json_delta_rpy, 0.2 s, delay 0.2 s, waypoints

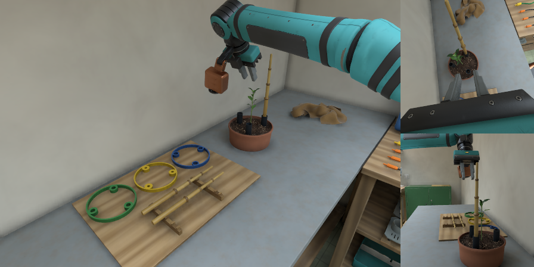R 600 -510 322, -20 -50 -84, -93 38 0, 28. Base. Camera 433 347 590, 33 -80 -50, -93 -37 -3

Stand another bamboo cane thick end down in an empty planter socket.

{"arm": {"position": {"x": 15.0, "y": 70.5, "z": -60.0}, "rotation": {"roll": 19.2, "pitch": -7.5, "yaw": -1.7}}, "base": {"forward": 0.3, "left": 0.3, "turn_left": 0.0}}
